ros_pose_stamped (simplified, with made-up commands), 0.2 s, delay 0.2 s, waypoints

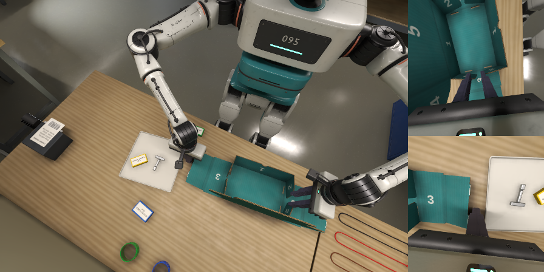R 486 -197 24, 0 0 -100, -2 -100 0, 0. L 498 228 87, 4 -17 -98, -100 4 -5, 29. Base. Camera 708 -65 809, -40 -13 -91, -37 93 3
right_pose: {position: {x: 0.4861, y: -0.1965, z: 0.0244}, orientation: {x: 1.000, y: -0.011, z: -0.001, w: 0.000}}
right_gripper: {position: 0.0000}
left_pose: {position: {x: 0.4976, y: 0.2283, z: 0.0867}, orientation: {x: 0.688, y: -0.720, z: 0.077, w: 0.044}}
left_gripper: {position: 0.0290}
base: {forward: 0.0000, left: 0.0000, turn_left: 0.000}

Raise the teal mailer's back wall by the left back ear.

right_pose: {position: {x: 0.5100, y: -0.1981, z: 0.0245}, orientation: {x: 1.000, y: 0.011, z: -0.001, w: 0.001}}
right_gripper: {position: 0.0001}
left_pose: {position: {x: 0.4959, y: 0.2257, z: 0.0725}, orientation: {x: 0.708, y: -0.700, z: 0.081, w: 0.037}}
left_gripper: {position: 0.0159}
base: {forward: -0.0001, left: 0.0001, turn_left: 0.000}
